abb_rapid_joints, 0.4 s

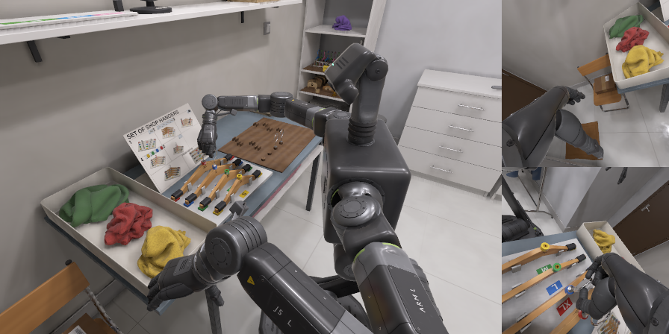R joints 88 51 -83 63 122 -86 -84, 531 -315 170, 0 0 -100, -9 100 0, 10, tips 17 30 106, 18 65 108, 7 44 74, -10 40 66, -21 39 60. L joints 66 101 -42 131 86 -71 36, 357 383 293, 0 0 -100, -100 0 0, 96, tips 15 12 123, 21 -106 124, 4 -106 125, -13 -107 122, -28 -104 102. Torso joints 251. Base. Camera 186 653 806, 15 -81 -57, -98 -18 0
T_ROB_R: MoveAbsJ [88.0,50.6,-82.6,63.2,121.9,-85.9,-84.1], vmax, fine, tool0;
T_ROB_R: g_MoveTo 9.9;
T_ROB_R: Set_thumb [17.2,29.6,106.2];
T_ROB_R: Set_index [17.6,65.1,107.8];
T_ROB_R: Set_middle [6.6,44.0,73.7];
T_ROB_R: Set_ring [-10.0,40.3,65.9];
T_ROB_R: Set_little [-21.1,39.1,59.8];
T_ROB_L: MoveAbsJ [65.8,101.0,-42.1,131.2,86.4,-70.5,35.8], vmax, fine, tool0;
T_ROB_L: g_MoveTo 96.0;
T_ROB_L: Set_thumb [15.1,12.0,123.1];
T_ROB_L: Set_index [21.1,-105.7,124.2];
T_ROB_L: Set_middle [4.0,-106.2,125.3];
T_ROB_L: Set_ring [-12.5,-106.9,121.5];
T_ROB_L: Set_little [-28.1,-104.4,102.2];
Set_torso [251.3];
Set_base [0.0,0.0,0.0];

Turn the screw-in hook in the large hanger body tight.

T_ROB_R: MoveAbsJ [90.1,64.9,-87.7,89.0,106.1,-55.5,-31.5], vmax, fine, tool0;
T_ROB_R: g_MoveTo 9.5;
T_ROB_R: Set_thumb [17.0,29.4,106.2];
T_ROB_R: Set_index [17.0,64.4,107.5];
T_ROB_R: Set_middle [6.6,44.0,73.8];
T_ROB_R: Set_ring [-10.2,40.4,65.0];
T_ROB_R: Set_little [-20.8,39.1,59.9];
T_ROB_L: MoveAbsJ [66.0,101.0,-41.9,131.2,86.6,-70.8,35.7], vmax, fine, tool0;
Set_torso [250.1];
Set_base [0.0,-0.2,0.0];
